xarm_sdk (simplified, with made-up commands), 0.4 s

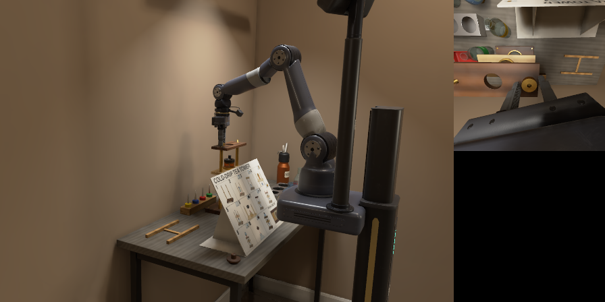R 522 -88 331, -1 1 -100, -29 96 1, 39. Base. Camera -305 1443 614, 46 -87 -18, -88 -47 3
arm.set_servo_cartesian([522.5, -88.3, 331.2, 179.5, -0.3, -163.3])
arm.set_gripper_position(305)
base.move(0.0, 0.0, 0.0)

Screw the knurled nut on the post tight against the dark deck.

arm.set_servo_cartesian([522.7, -87.7, 331.7, 179.5, 0.3, -108.4])
base.move(0.0, 0.1, 0.0)
